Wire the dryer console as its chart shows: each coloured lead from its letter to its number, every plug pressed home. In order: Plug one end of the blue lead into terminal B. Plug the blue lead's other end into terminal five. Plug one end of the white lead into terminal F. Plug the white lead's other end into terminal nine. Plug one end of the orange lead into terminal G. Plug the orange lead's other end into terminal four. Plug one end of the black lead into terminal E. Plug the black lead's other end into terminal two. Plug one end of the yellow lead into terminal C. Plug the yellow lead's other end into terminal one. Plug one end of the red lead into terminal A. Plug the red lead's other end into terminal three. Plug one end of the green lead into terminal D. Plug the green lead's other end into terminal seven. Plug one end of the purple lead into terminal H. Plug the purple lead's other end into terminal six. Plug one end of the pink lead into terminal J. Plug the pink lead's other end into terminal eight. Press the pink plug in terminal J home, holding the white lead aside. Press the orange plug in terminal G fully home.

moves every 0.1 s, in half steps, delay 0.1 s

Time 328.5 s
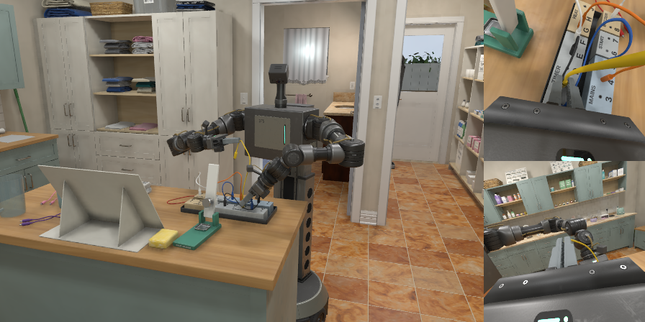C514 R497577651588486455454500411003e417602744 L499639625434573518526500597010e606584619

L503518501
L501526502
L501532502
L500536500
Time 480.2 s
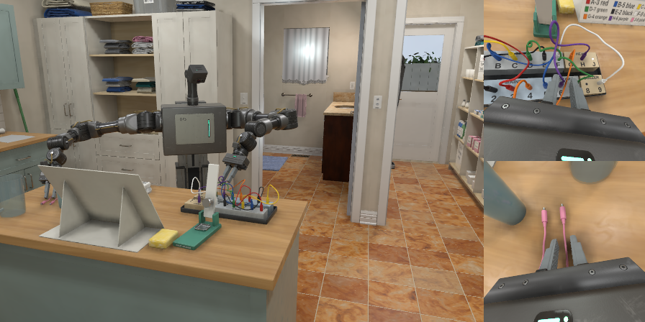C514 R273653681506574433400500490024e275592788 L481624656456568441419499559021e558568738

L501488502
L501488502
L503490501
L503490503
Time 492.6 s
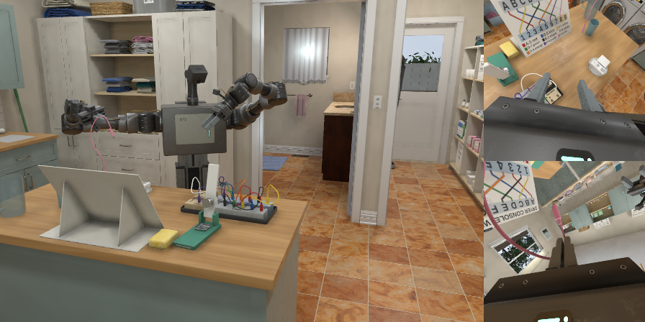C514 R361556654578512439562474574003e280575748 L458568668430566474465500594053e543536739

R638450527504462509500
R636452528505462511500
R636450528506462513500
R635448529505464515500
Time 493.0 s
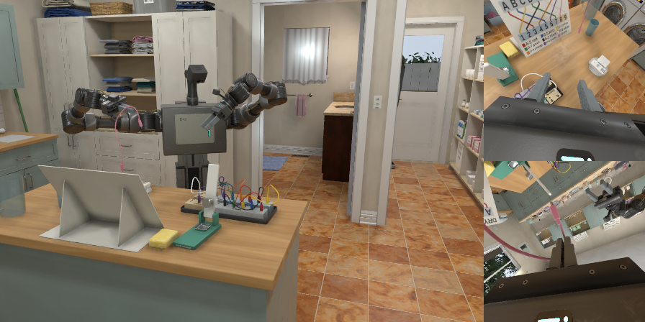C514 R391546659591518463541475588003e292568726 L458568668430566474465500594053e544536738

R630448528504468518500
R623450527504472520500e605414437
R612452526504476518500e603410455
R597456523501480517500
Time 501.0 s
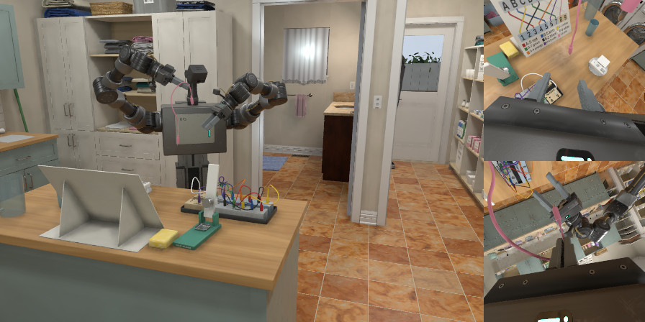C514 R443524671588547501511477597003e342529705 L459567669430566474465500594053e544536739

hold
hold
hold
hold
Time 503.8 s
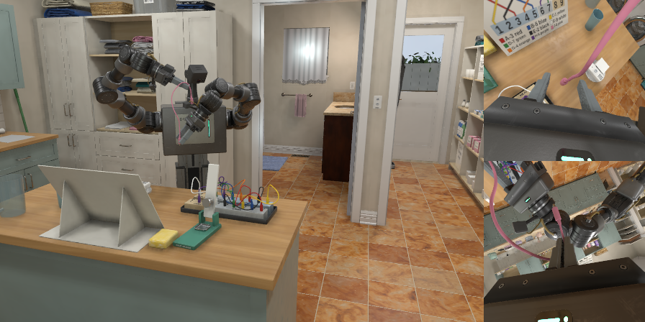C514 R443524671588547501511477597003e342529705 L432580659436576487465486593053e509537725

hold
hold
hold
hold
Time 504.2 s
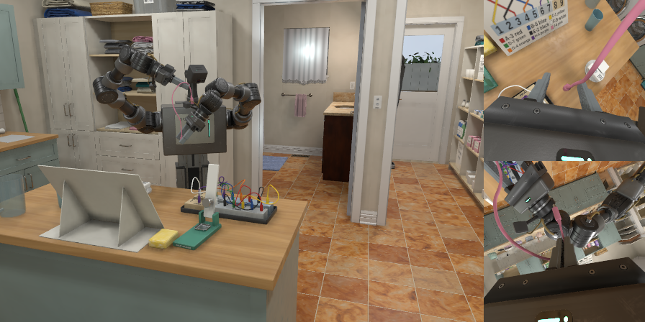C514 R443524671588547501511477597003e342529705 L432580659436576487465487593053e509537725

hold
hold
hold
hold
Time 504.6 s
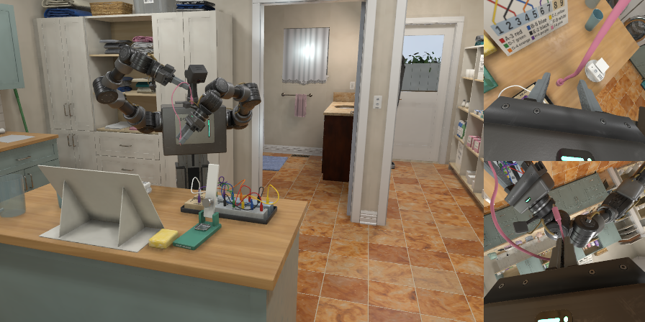C514 R443524671588547501511477597003e342529705 L432580659436576487465487593053e509537725

hold
hold
hold
L500500500500500500460
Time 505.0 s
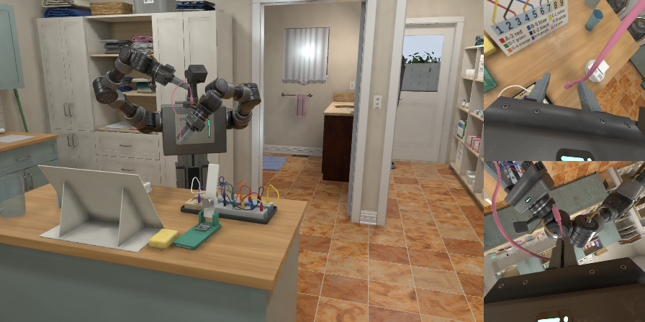C514 R443524671588547501511477597003e342529705 L432580659436576487465487593053e509537725

L500500500500500500460
L500500500500500500460
L501500502500500500462
hold
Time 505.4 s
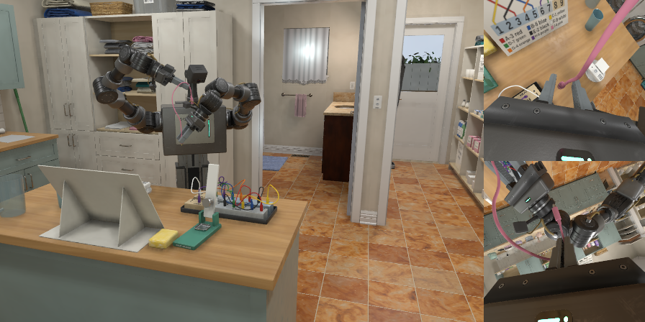C514 R443524671588547501511477597003e342529705 L432580659436576487465487593023e509537725

hold
hold
hold
R500506500 L501506497500498500500
R497516499 L505516496497494499500
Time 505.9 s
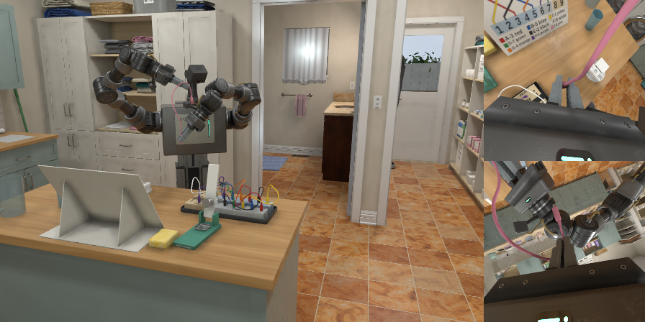C514 R443524671588547501511477597003e342529705 L432580659436576487465487593010e509537725

R490540498 L515540489495484498500e534518498
R485564496 L525564483495474498500e550532495
R478592494 L534592474492464497500e555550491
R474610491 L541608469491458493500e548556490
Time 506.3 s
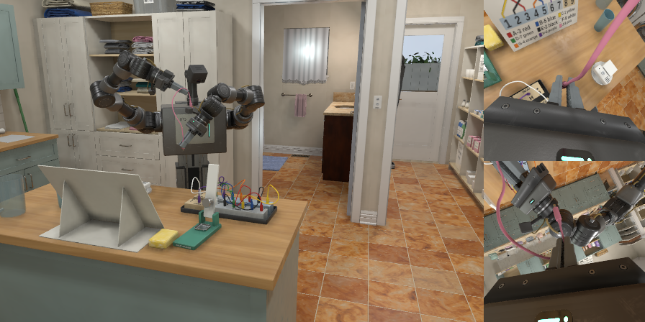C514 R442531670588547501511478597003e338535703 L435588657439576479455489589010e515541724

R472618490 L543616468491456493500
R471618493 L538614468491458493500
R472616495 L526608469493468494500
R472620495 L513604470496476495500e483556481
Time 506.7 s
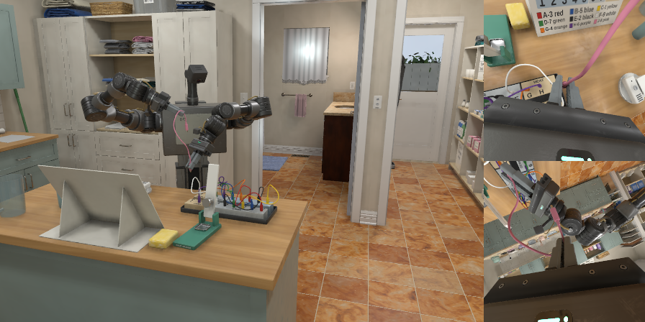C514 R436555668588547501511477597003e327551701 L443611650452577457431497572010e523554721

R471616493 L499590472498486496500
R471612493 L488578477
R476600495 L488562483
R481582497 L492544491
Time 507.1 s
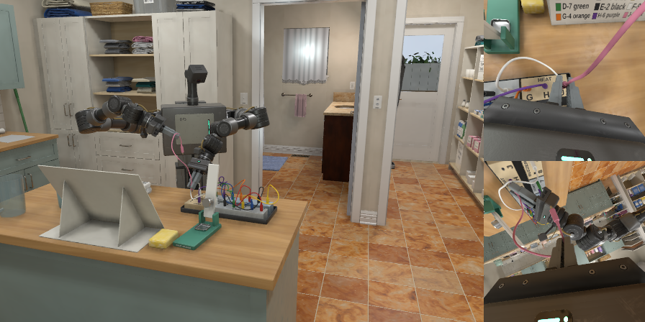C514 R430580667588547501511477597003e319567702 L444630645460577451423500563010e519565718

R491552500 L498522496
R496526500 L501510502
R498508501 L501502502
hold
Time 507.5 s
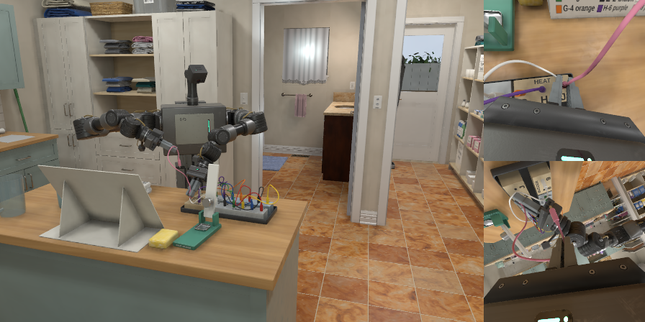C514 R428592666588547501511477597003e316574703 L443637643460577451423500563010e517570717

hold
hold
L500504500
L501510502
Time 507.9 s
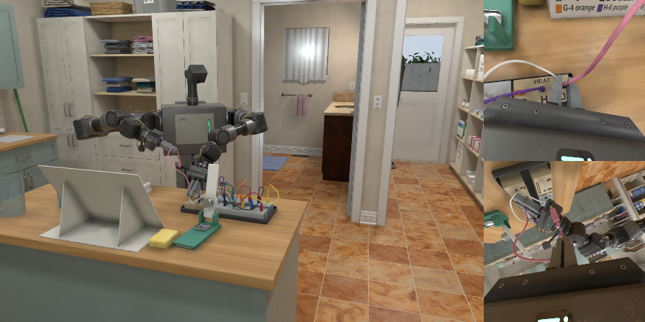C514 R427592666588547501511477597003e316574703 L443637643460577451423500563010e517570717

L499518503
L500522500
L500526500
L500532500
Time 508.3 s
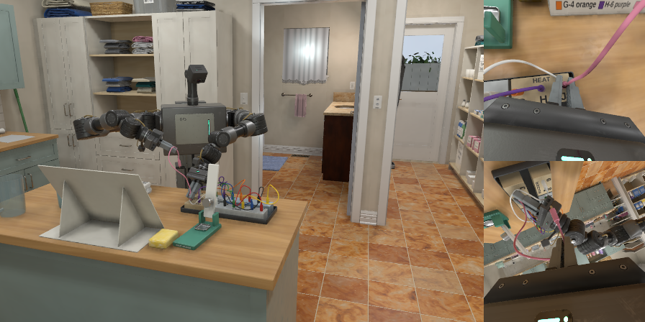C514 R428592667588547501511477597003e316574703 L443640644459577450423500563010e517572717

L500530500
hold
L500516500
L500510500
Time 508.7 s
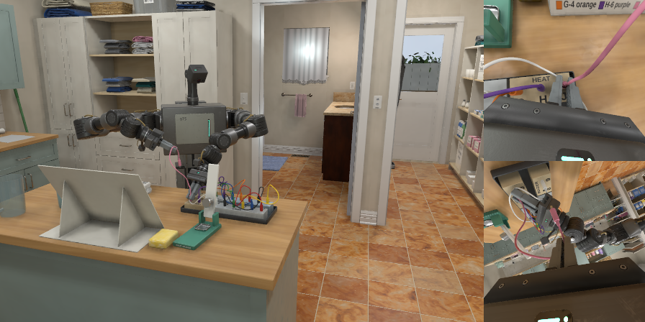C514 R428592667588547501511478597003e316574703 L443641644459575449423500563010e518574717

L500508500503500497500
hold
hold
hold
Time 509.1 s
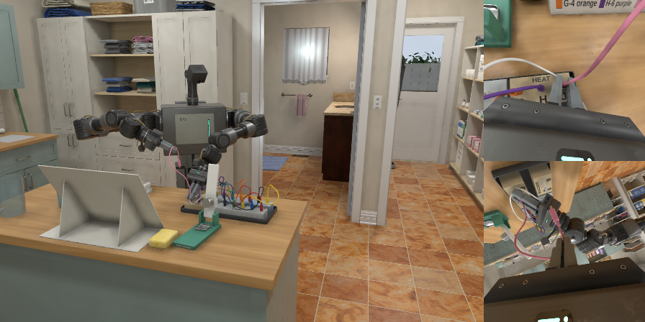C514 R427592667588547501511477597003e316574703 L443641644459576450423501563010e518573717

hold
L500516500e496498500
L500522500e496502500
L500528500e495514498
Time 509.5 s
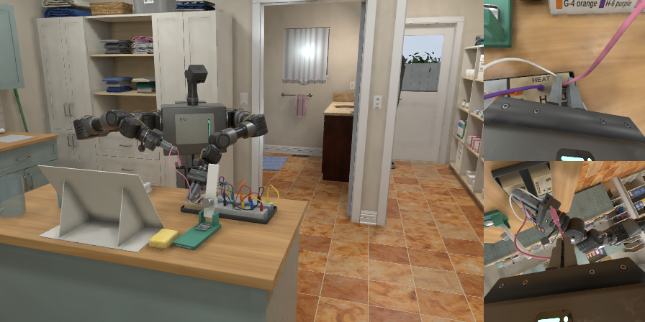C514 R428592667588547501511477597003e316574703 L443641644459576450423501563010e518573717

L500534500e495518498
L500536500
L500534500
L500522500
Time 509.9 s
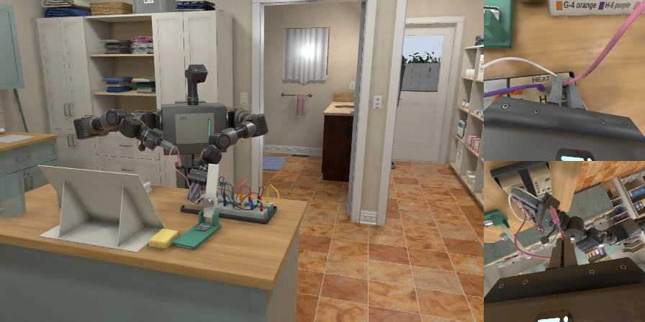C514 R428592667588547501511478597003e316573703 L443641644459575448422501563010e518573717

L500510500
L500508500
hold
hold
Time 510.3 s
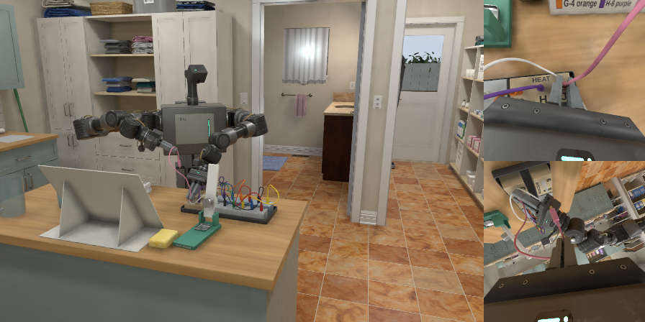C514 R427592666588547501511477597003e316574703 L443641644459576450423500563010e518572717

hold
hold
L500506500
hold
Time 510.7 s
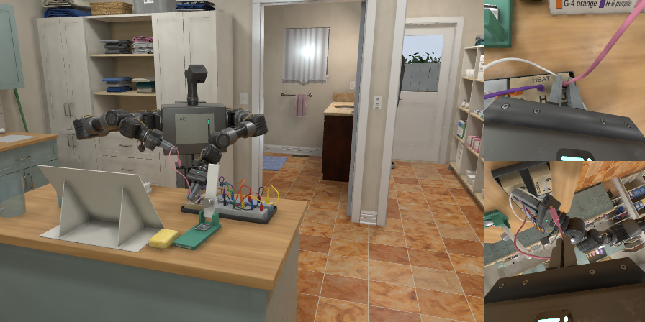C514 R428592667588547501511477597003e316574703 L443641644460576450423501563010e517572717

hold
L500504500
L500500500
L500496500
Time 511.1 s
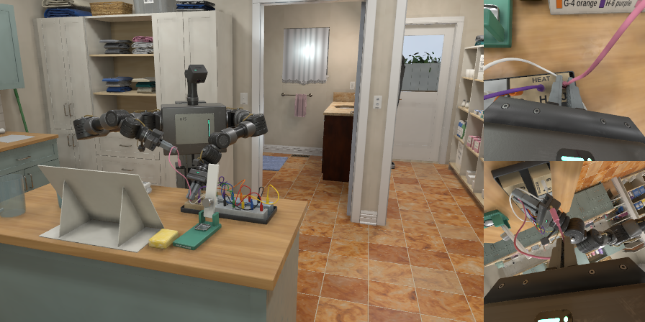C514 R428592667588547501511477597003e316574703 L443641644460576450423501563010e517572717

L500492500
L500490500
hold
hold
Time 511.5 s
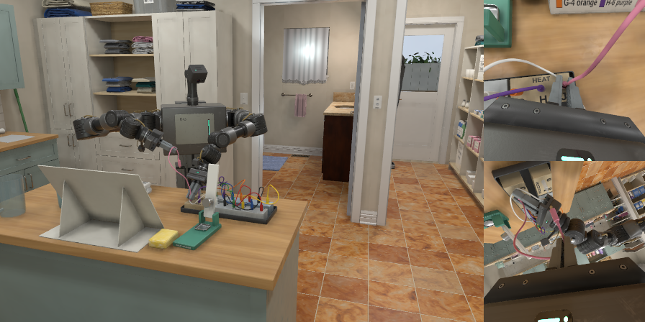C514 R427592666588547501511477597003e316574703 L443640643460577451423500563010e517572717

L500488500
L500486500
L500490500
L501494502
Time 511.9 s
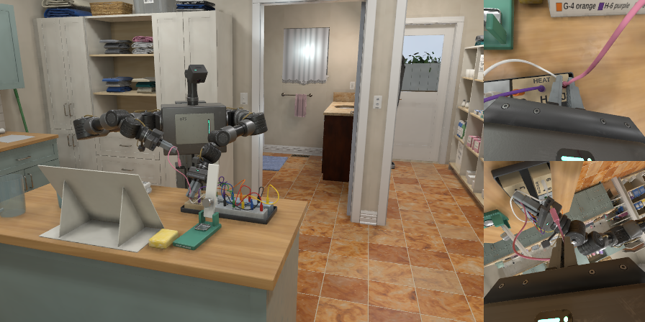C514 R428592667588547501511477597003e316573703 L443638643460577450423501563010e517570717

L501492502
L501492502
hold
hold
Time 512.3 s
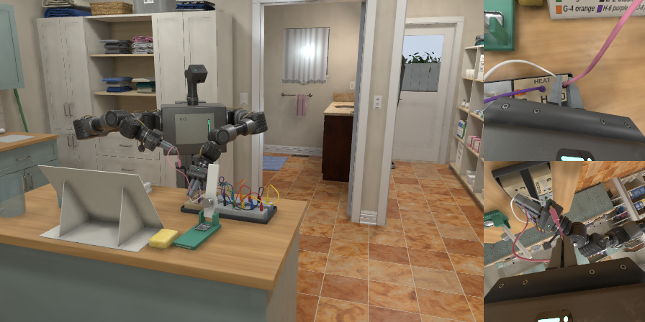C514 R428592666588547501511477597003e316574703 L443636644460577450423501563010e517569717

hold
hold
hold
hold
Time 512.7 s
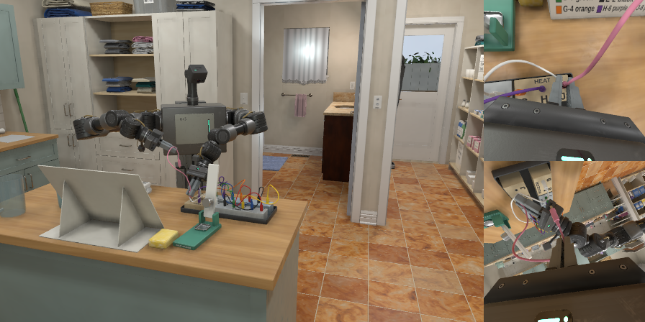C514 R427592666588547501511477597003e316574703 L443636643460577450423501563010e517569717

L501508502
L501516502
L501522502
L500522500
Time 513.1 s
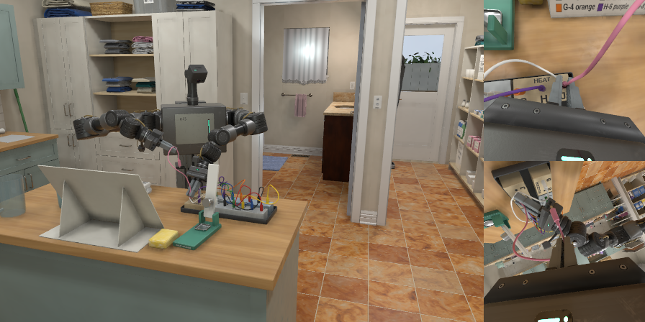C514 R427592666588547501511477597003e316574703 L443638644460577450423501563010e518571717

L501526502
L501530502
L501530502
L501526502
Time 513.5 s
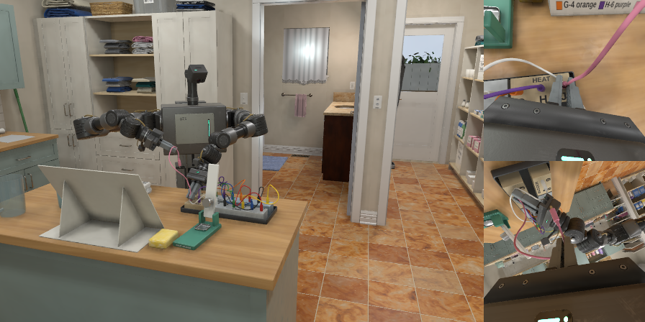C514 R428592667588547501511478597003e316573703 L443640644460576449422501563010e518573717

L501516502e493496499
L501510502
L501508502
hold
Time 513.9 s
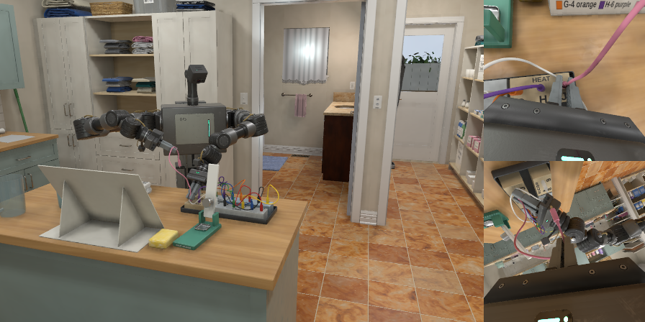C514 R427592667588547501511477597003e316574703 L443641644459576449423501563010e518572717

hold
hold
L501516502
L501522502
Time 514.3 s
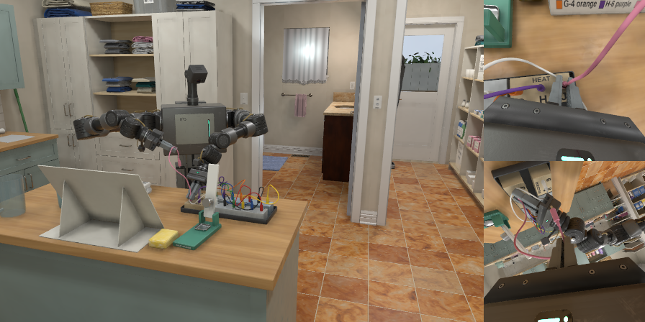C514 R428592667588547501511477597003e316574703 L443641644459576449423501563010e518572717

L501528502
L501534502
hold
hold
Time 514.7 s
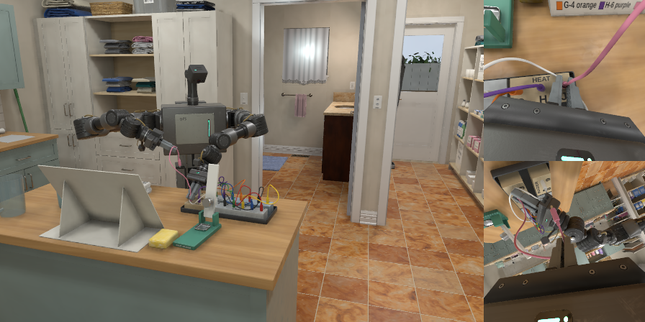C514 R428592667588547501511478597003e316574703 L443641644459575448422501563010e518573717

L501522502
L501510502
L501508502
hold
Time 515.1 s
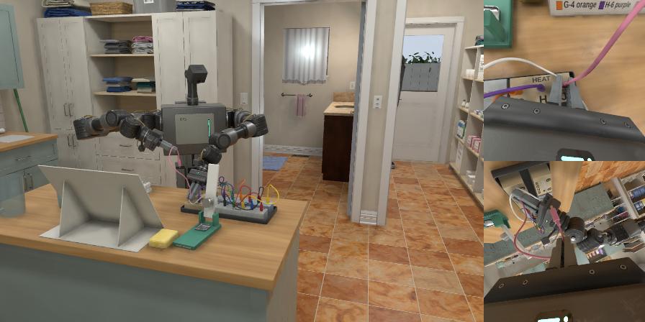C514 R427592667588547501511477597003e316574703 L443641644459576449423501563010e518573717

L501508502
hold
hold
L501506502
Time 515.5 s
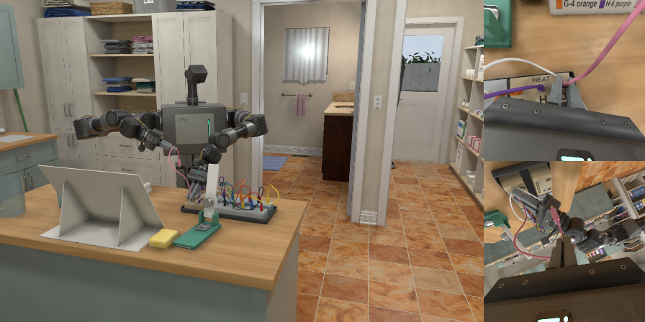C514 R427592667588547501511477597003e316574703 L443641644459576449423501563010e518573717

hold
hold
hold
L501502502
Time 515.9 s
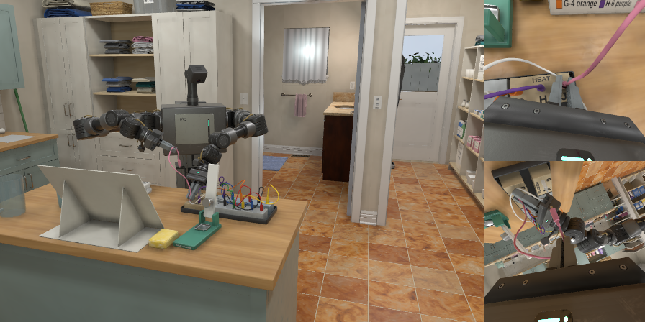C514 R427592666588547501511477597003e316574703 L443641644459576450423501563010e518572717

L501498502
L501492502
L501490502
L501490502
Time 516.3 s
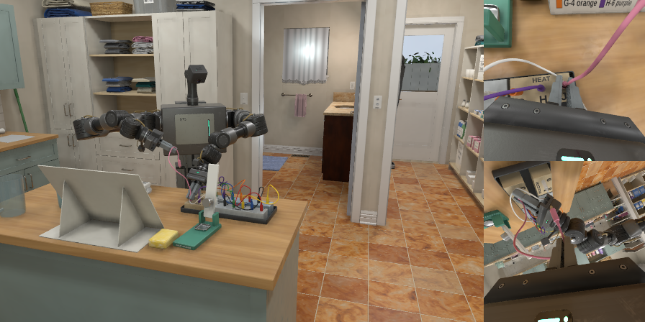C514 R427592666588547501511477597003e316574703 L443640644460577450423500563010e518572717

L501498502
hold
hold
hold
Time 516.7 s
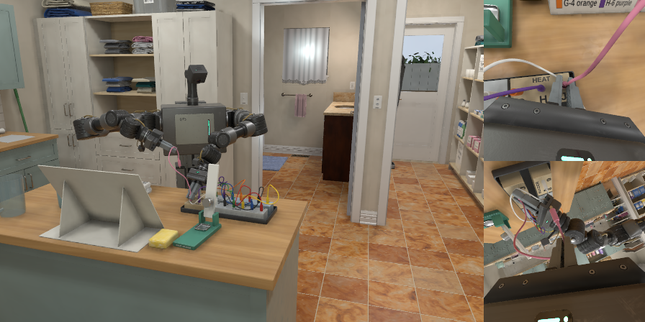C514 R428592666588547501511477597003e316574703 L443640644460577450423501563010e517572717

hold
hold
L501502502498500501500
L501504502
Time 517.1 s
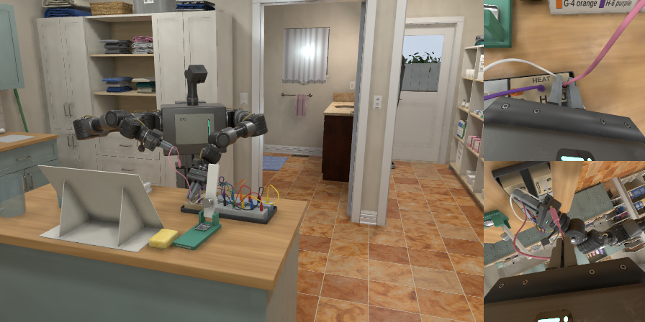C514 R427592666588547501511477597003e316574703 L443640644460577450423501563010e517572717

L501512502
L501518502
L501520502
hold
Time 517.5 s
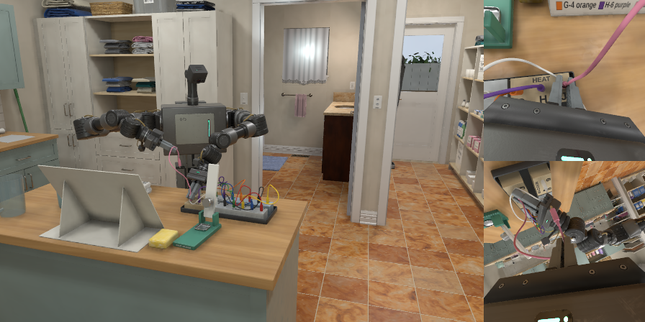C514 R428592667588547501511477597003e316574703 L443640644459575448422501563010e518573717

L503512501
L503506501
hold
L501504502502500499500
